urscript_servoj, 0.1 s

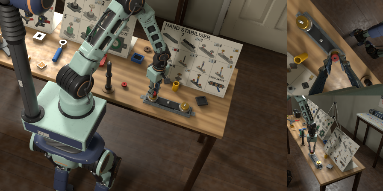R joints 22 41 -15 117 25 25 60, 379 -246 72, 1 0 -100, -89 45 0, 27. Torso joints 389. Base. Camera -749 -426 1425, 62 13 -77, 32 -94 11
servoj([0.3925, 0.7110, -0.2671, 2.0415, 0.4299, 0.4390, 1.0508])
rq_move(205)
set_torso([0.389])
set_base([0.000, 0.000, 0.0000])

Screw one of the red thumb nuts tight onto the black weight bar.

servoj([0.2988, 0.7369, -0.3754, 2.0356, 0.5697, 0.4734, 1.3926])
rq_move(184)
set_base([0.000, 0.000, 0.0001])
